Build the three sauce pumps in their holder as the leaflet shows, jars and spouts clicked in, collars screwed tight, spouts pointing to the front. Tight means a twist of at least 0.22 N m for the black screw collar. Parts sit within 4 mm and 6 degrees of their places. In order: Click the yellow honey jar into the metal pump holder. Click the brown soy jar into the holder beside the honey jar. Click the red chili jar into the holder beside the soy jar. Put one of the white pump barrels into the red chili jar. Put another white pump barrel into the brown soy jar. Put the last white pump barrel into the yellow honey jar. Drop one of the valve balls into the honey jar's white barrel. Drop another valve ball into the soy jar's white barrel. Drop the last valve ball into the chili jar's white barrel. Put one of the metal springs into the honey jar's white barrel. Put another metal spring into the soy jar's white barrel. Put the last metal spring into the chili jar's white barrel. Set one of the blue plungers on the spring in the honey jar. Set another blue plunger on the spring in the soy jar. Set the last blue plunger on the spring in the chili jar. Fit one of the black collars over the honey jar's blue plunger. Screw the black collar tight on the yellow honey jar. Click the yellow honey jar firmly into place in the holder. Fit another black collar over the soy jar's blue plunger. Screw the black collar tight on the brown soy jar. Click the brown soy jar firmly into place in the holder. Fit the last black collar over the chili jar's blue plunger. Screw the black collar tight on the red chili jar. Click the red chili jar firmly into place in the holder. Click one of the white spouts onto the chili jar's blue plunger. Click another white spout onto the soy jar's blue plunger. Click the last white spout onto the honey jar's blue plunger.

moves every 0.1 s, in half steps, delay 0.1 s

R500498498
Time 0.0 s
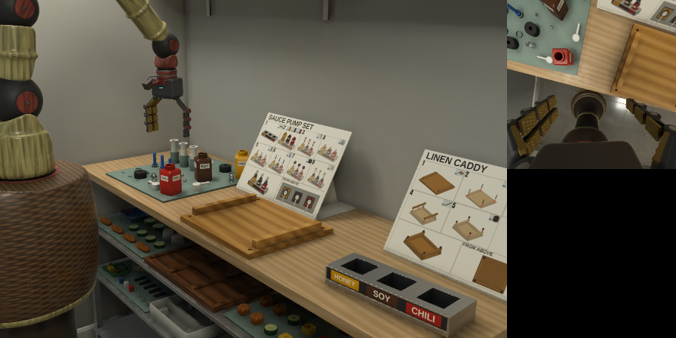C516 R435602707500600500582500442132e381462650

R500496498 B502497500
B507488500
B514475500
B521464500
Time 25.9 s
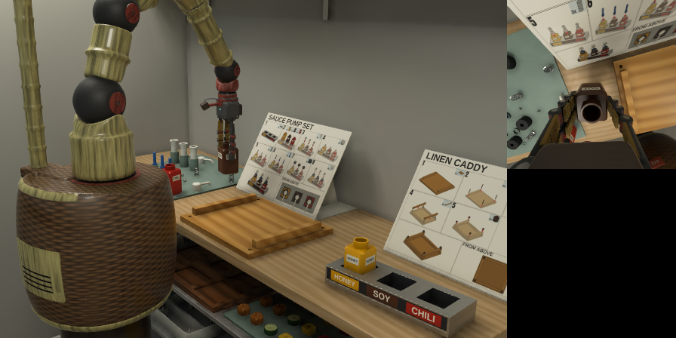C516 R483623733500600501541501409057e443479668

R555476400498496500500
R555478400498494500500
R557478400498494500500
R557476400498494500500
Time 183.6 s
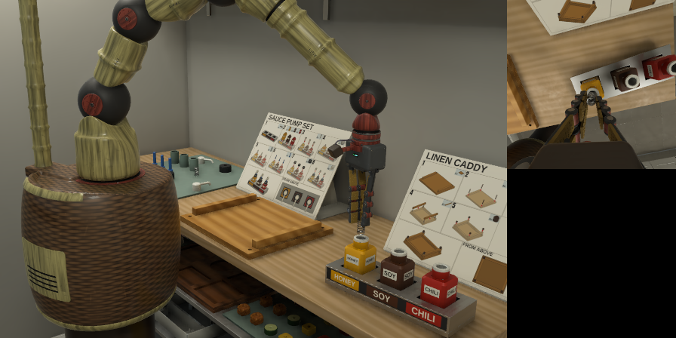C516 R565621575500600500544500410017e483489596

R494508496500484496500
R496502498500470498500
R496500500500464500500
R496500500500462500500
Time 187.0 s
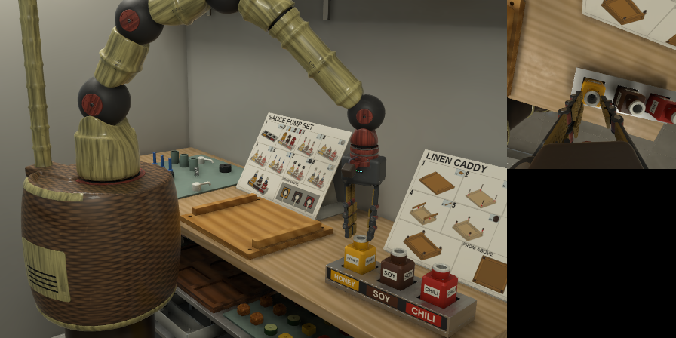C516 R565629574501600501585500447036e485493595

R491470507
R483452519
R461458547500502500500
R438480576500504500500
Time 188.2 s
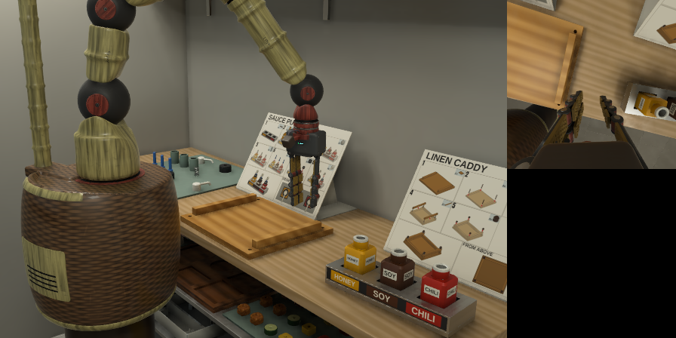C516 R531623618501600500582499443036e462474617

R427500591502504500500
R429502591502504502500
R429504591502504502500
R429504591
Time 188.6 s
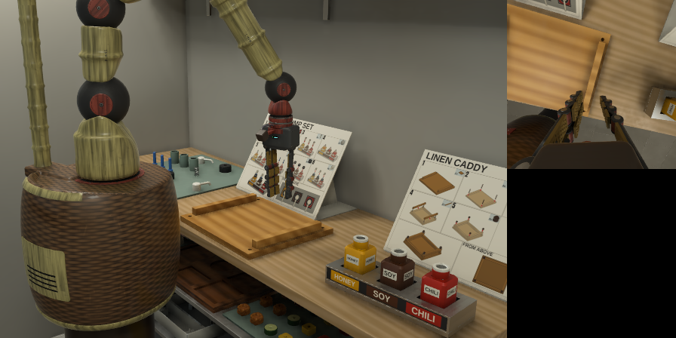C516 R516624637501600500580499440036e454471625

R427502591502502500500
R427504591502504502500
R427504591502504502500
R429506591502504502500
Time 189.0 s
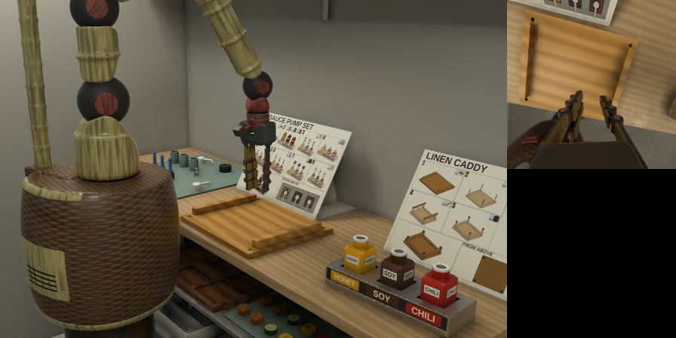C516 R501625657501600499579498438036e447470633

R431504591
R429504591504504502500
R429504591
R429506591502504500500
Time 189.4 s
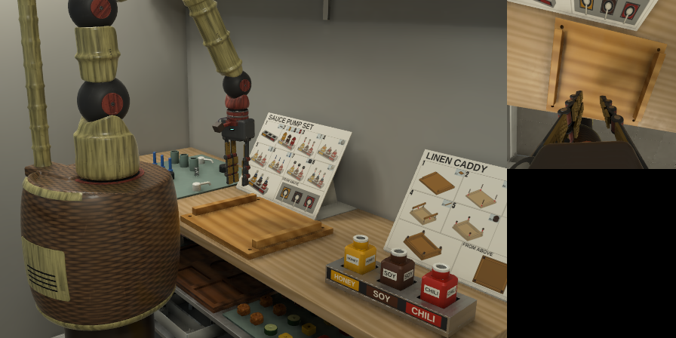C516 R487627676501600499577498436036e441470642

R429506591502504500500
R429504593504504502500
R429504591
R431504591502504502500
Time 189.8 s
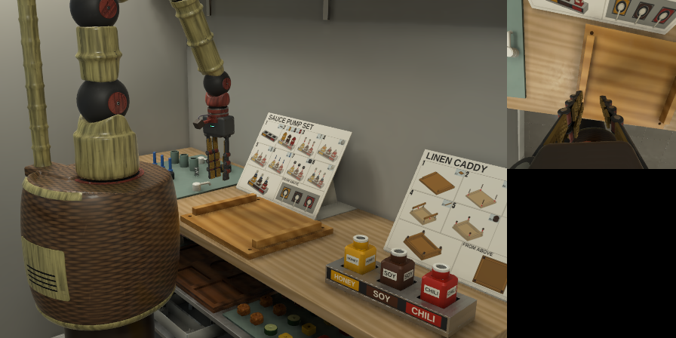C516 R472628695502600499575498434036e436471651

R431506591502504502500
R431504593
R431504591504504502500
R431504591
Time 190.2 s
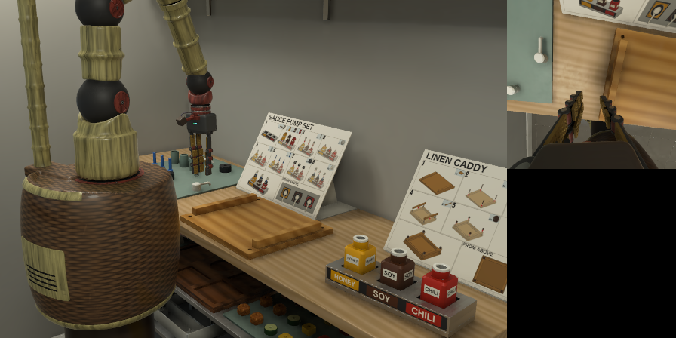C516 R457630715502600499573498432036e430474662

R431506591502504502500
R431504591502504502500
R431504591502504502500
R431504591
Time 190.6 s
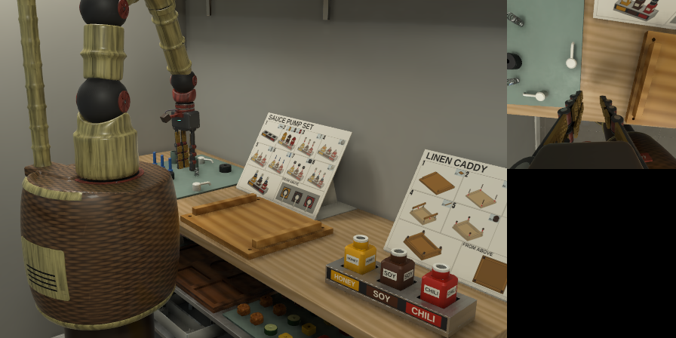C516 R442632734502600499572498430036e424479674

R431504593504504502500
R431504591
R431504591502504502500
R431506591502504502500
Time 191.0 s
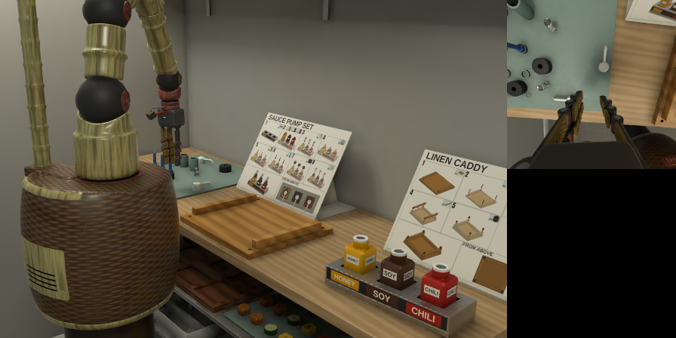C516 R427633753501600499570498428036e417485685

R431504593502504502500
R431506591502504502500
R436512586
R445524572504502502500
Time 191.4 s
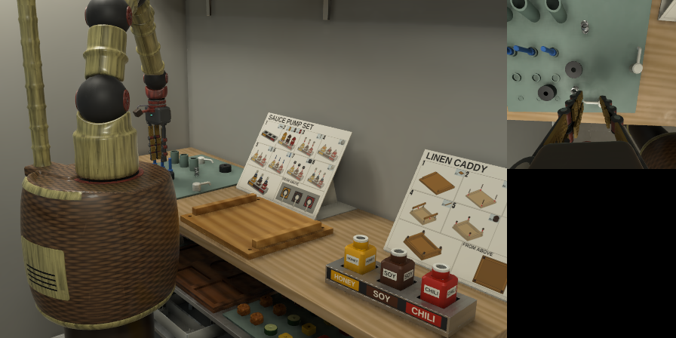C516 R413636773501600498568498427036e410494696

R467536544
R489544513
R502528498
R504508496
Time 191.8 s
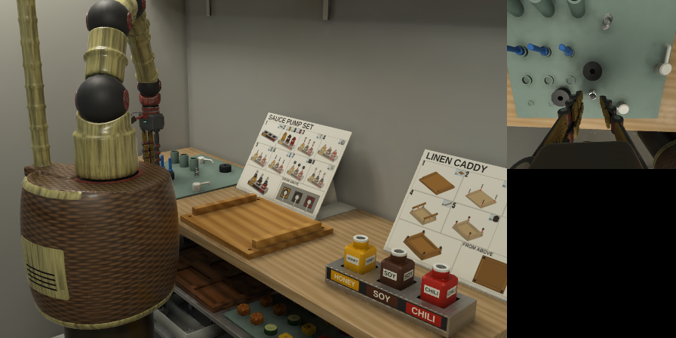C516 R408644779500600499568499426036e408502702

hold
R500498496500500500500
hold
R500500498
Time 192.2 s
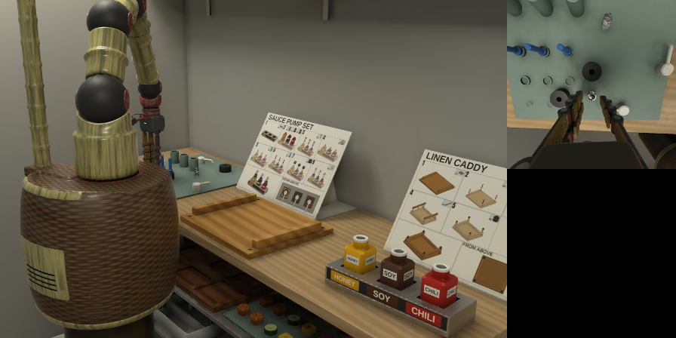C516 R408644778500600500568500426036e408502702

R496516496
R494534494
R496538494
R498526498
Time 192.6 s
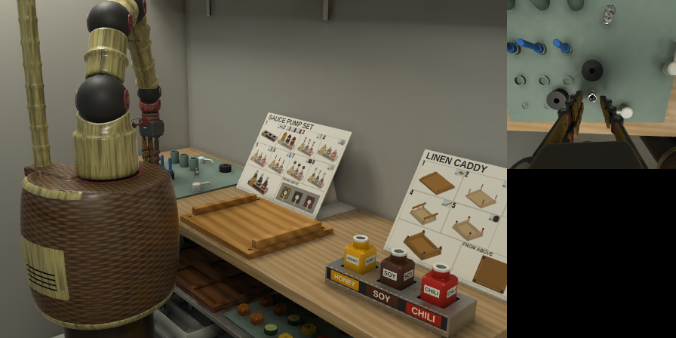C516 R408650778500600499568500426036e408506704

R500510498
R500500496
hold
hold
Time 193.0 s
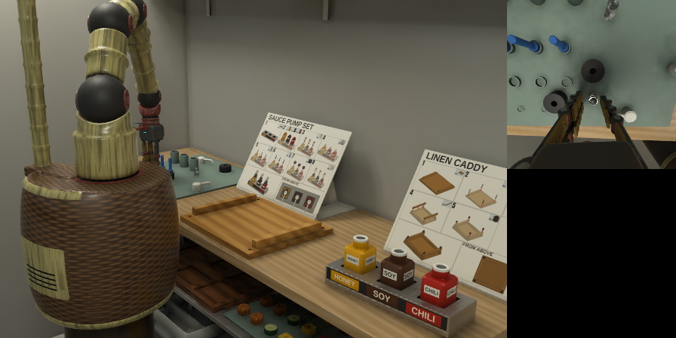C516 R408652778500600500568500426036e407507705

hold
hold
R502494498
hold
hold
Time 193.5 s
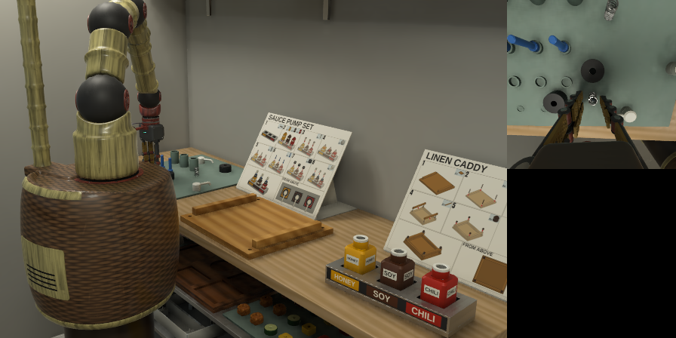C516 R408652778500600500568500426036e408507705

hold
hold
R502496496500500500477
hold
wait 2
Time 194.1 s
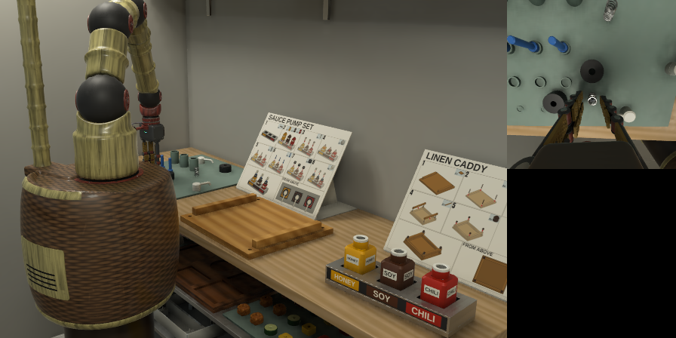C516 R408652778500600500568500426036e408507705

hold
hold
R500496498
hold
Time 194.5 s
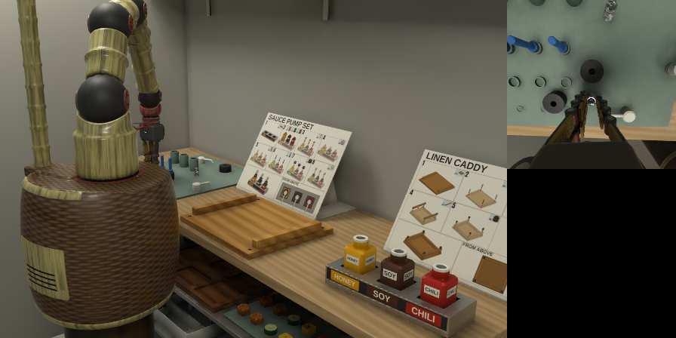C516 R408652778500600500568500426018e408507705

hold
R500496498500500500494
R503482492
R509460485
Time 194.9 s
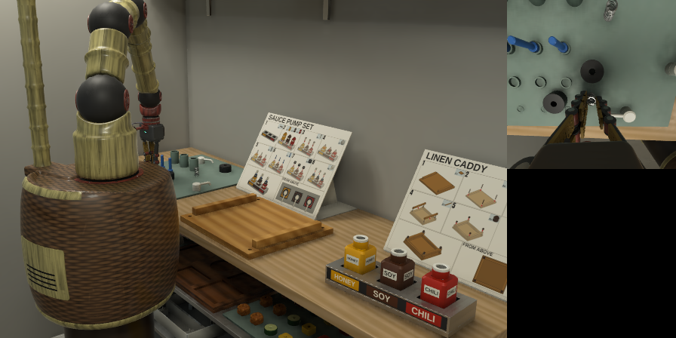C516 R408652778500600499568499426017e408506704

R527452464502502500500
R549462433500504500500
R564476414
R571482411498504500500
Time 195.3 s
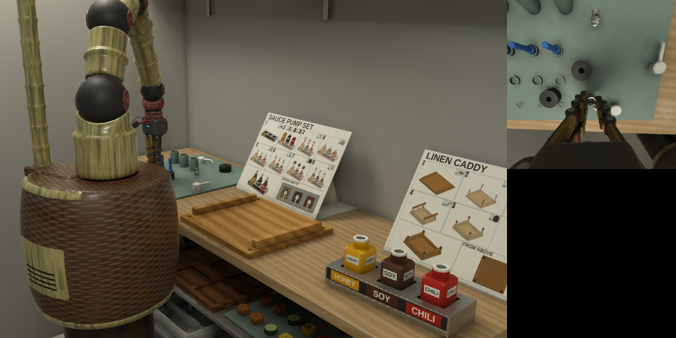C516 R415644769500600501566500425017e413496696

R569484411
R567486411498502500500
R567484411498502498500
R569482409498504498500
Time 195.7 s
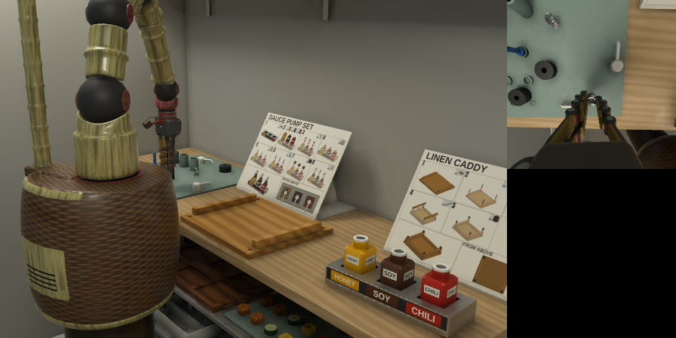C516 R430642750499600500565501424017e420488685

R569482409
R569484411498504500500
R569484411
R569484411498504498500
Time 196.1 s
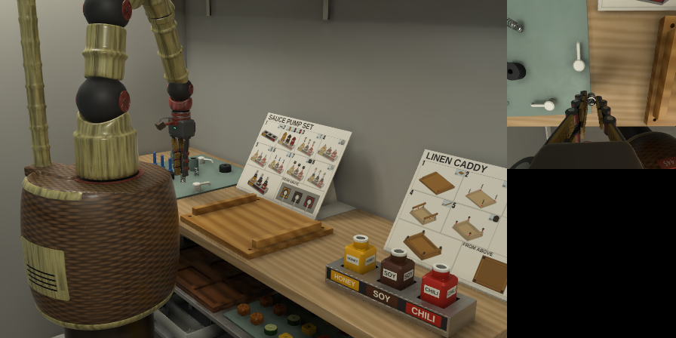C516 R444638731499600500563501422017e428481674

R569484409
R569482411498502498500
R571482411498502500500
R571484411498504500500
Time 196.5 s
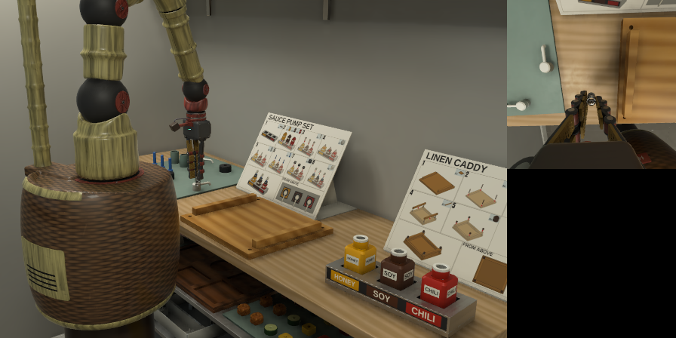C516 R459635713500600501561501421017e434476663

R569484411
R569484411498504498500
R569484411
R571484409498504498500
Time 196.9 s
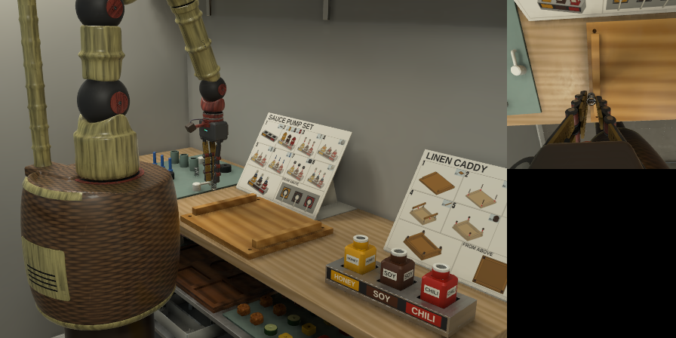C516 R473633694499600501559501419017e440473652

R571484409
R571484411
R569484411496504498500
R569484411
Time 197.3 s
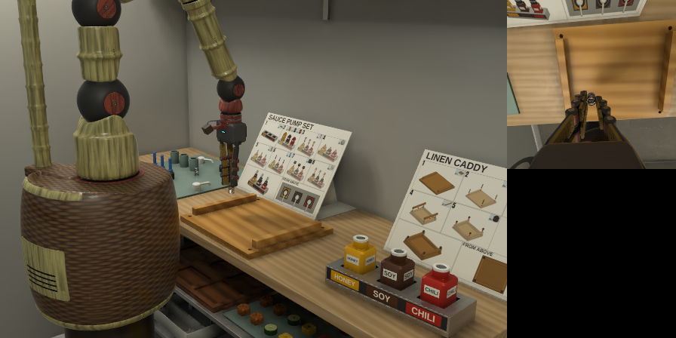C516 R488630676500600501558501418017e445471641

R568484413498504500500
R570484413
R571484411498502498500
R571482411496504498500
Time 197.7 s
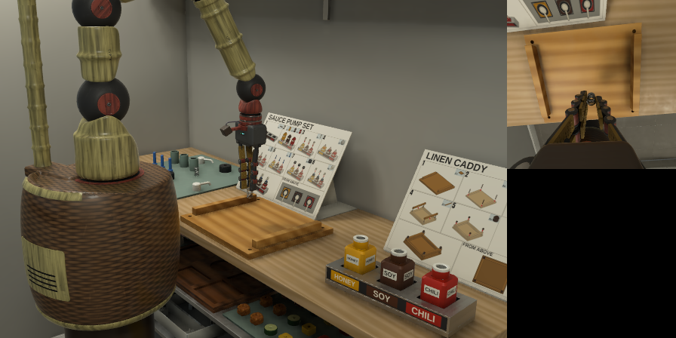C516 R503627657499600501555502417017e450471632

R569482411
R568484413498502498500
R568484413498504498500
R569484411
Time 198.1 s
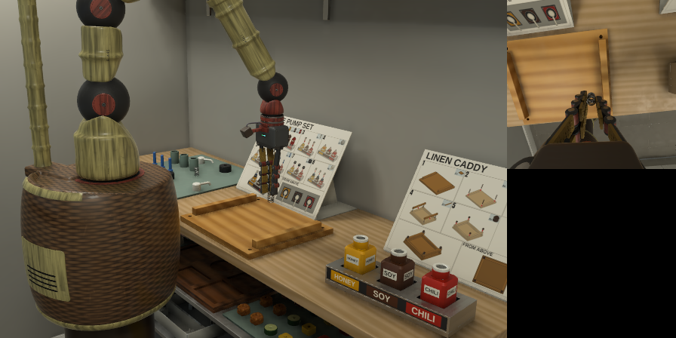C516 R517624638500600501554501416017e456472624

R571482411
R568482413498502500500
R568482413498504500500
R569484411498504498500
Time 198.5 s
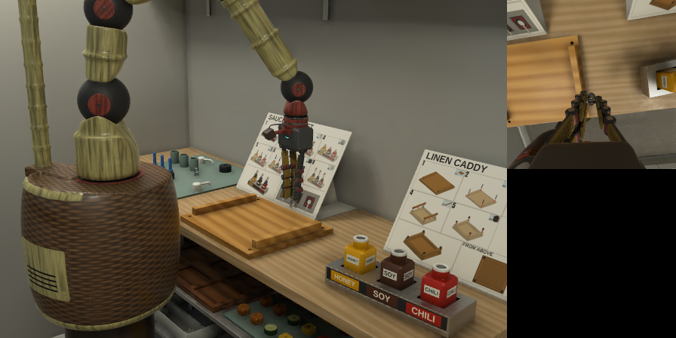C516 R532621620499600501552501414017e464474616

R569484411498504498500
R568482413
R570482413496502498500
R568484413498504498500
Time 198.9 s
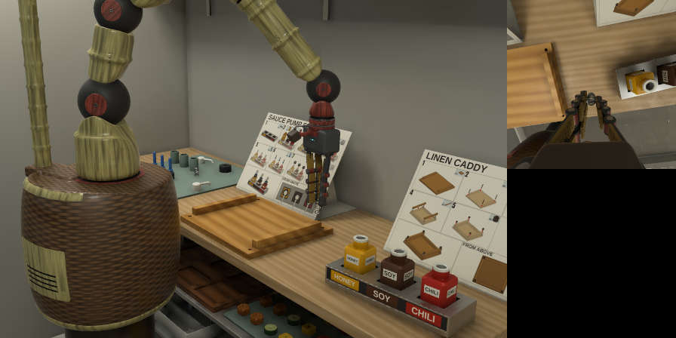C516 R547618601500600501550501413017e471478608

R568484413498504500500
R569482411498504500500
R567482411
R566484413498502498500
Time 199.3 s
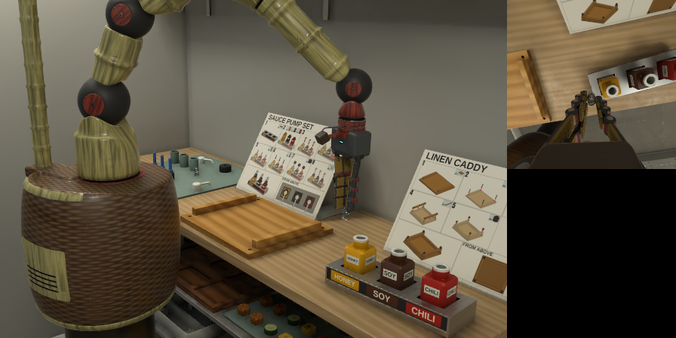C516 R562615582499600500547501412017e480485599

R566484413498504498500
R566484413
R560492418
R551508429498502498500
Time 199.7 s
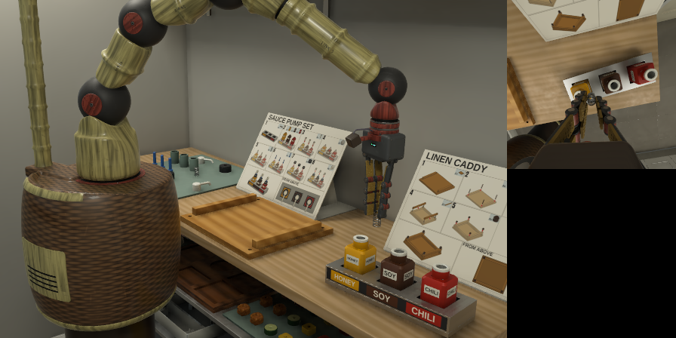C516 R576612564499600500546501411017e489495590

R536526452
R516538479
R500534496
R494514502500502498500
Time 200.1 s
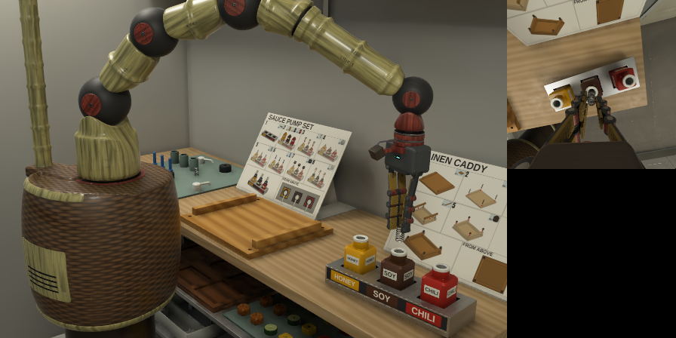C516 R583619555499600500545500411017e494503586

hold
R496496500500500498500
R498498500
hold
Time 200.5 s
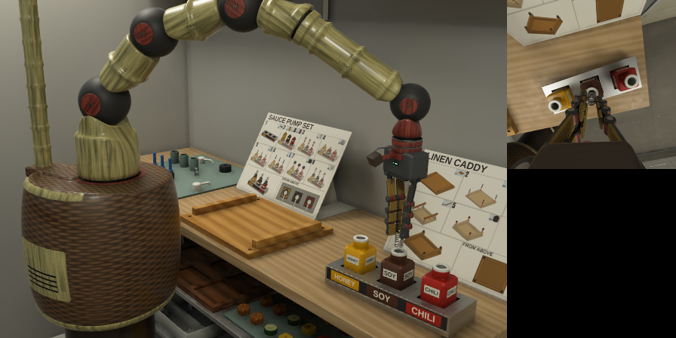C516 R583620555500600500544500410017e494503586

R498500500
R496508498500500498500
R496510496500492498500
R498504498500476498500
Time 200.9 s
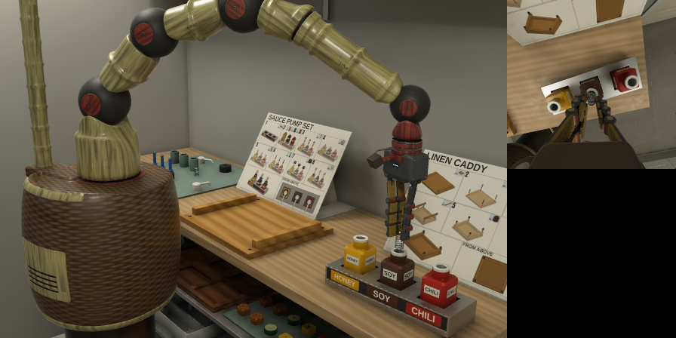C516 R583622555501600500545499411017e494503585

R498500500500466500500
R496500500500462500500
R496500500500462500500
R496498500500462498500
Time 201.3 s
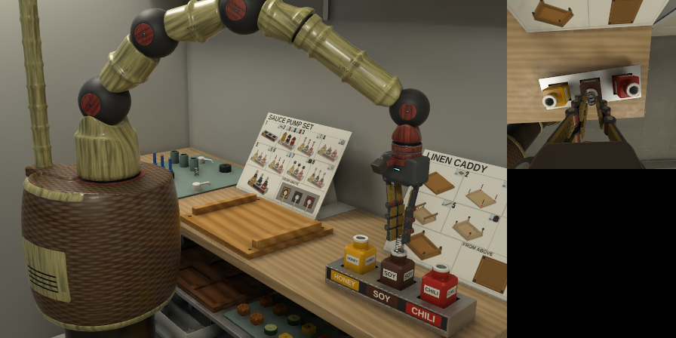C516 R583623555501600500565499424017e494504585

R498500500500464500500
R498500500500464500500
R498500500500470500500
R496498500
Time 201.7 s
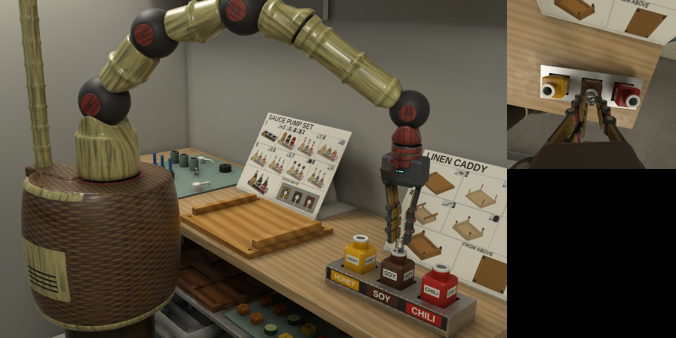C516 R583624555501600500583499444017e494504585

hold
R496496500
hold
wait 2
R494496502
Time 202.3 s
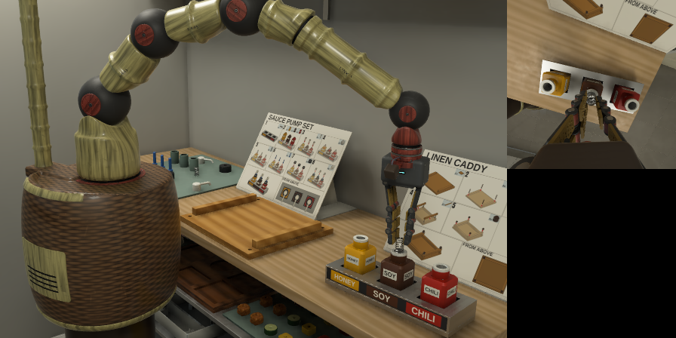C516 R583624555501600500585499447017e494504585

hold
hold
hold
hold
R496506500
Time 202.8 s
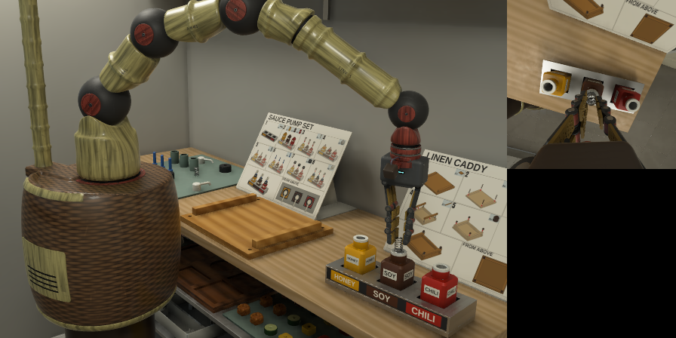C516 R583624555501600500585499447017e494504585

R496514500
R496520500
R498516500
R496508500
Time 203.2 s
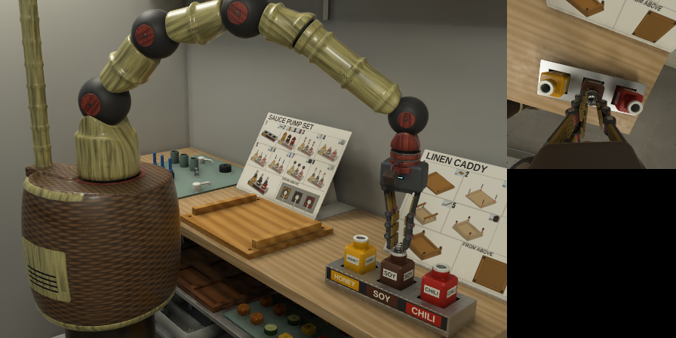C516 R583628555501600500585500447017e495506585

hold
hold
R496496500
R496498500500498500519
